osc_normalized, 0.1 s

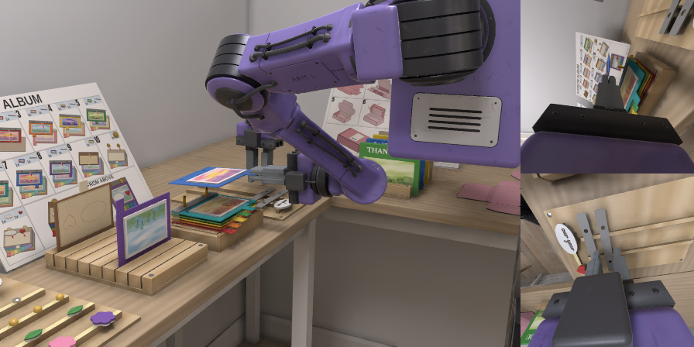R 480 -257 32, 0 0 -100, 100 -10 0, 24. L 416 -90 89, 99 -9 -7, -7 1 -100, 1. Base. Camera -8 974 400, 35 -90 -26, -93 -37 1

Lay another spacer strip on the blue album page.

[0.000, 0.000, 0.000, 0.000, 0.000, 0.000, 0.50, -0.004, -0.002, -0.035, 0.000, 0.000, 0.000, 1.00, 0.000, 0.000, 0.000]
